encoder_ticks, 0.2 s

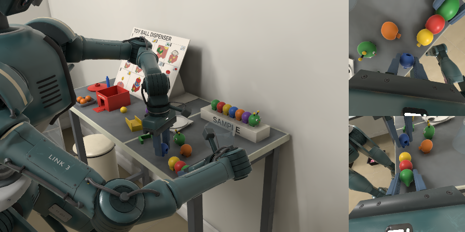R joints 54 19 -63 63 -68 87 -94, 438 -3 23, -50 68 -54, 80 60 1, 33. L joints 74 37 -91 117 -106 86 47, 368 104 37, 1 -1 -100, -55 -83 1, 34. Torso joints 365. Base. Camera 406 -790 574, 0 90 -43, 100 -3 -5
2661,2263,1328,2765,1272,3036,979,33,2892,2467,1014,3380,839,3024,2588,34,365,0,0,2048

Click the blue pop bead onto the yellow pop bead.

2661,2263,1327,2765,1270,3036,979,0,2896,2451,1001,3365,839,3014,2447,0,365,0,0,2048
